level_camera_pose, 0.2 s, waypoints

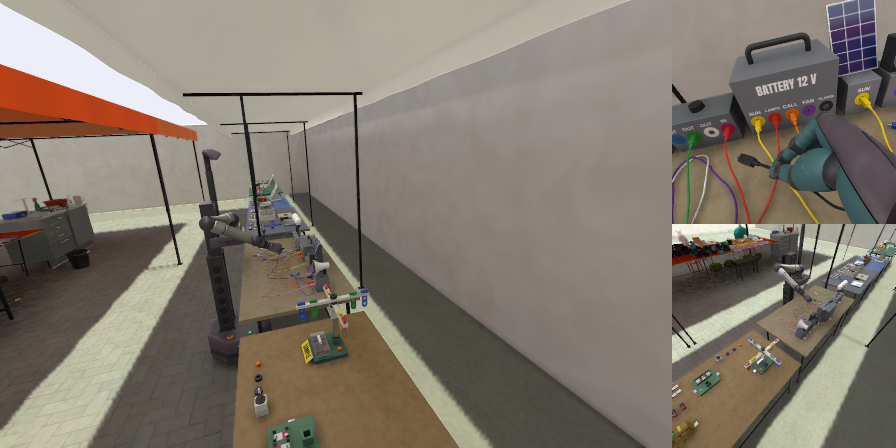R -483 767 2073, 11 69 71, 99 0 -16, 0, tips 18 40 126, 18 50 125, 6 45 63, -10 43 56, -22 42 51. Base. Camera 882, -1 27 96, 100 5 0
R379692768511569571599500484000t500500500i500500500m500500500r500500500l500500500 B500500500

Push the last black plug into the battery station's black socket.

R379693764514570570598500480000t499519493i501485494m500500501l501499501
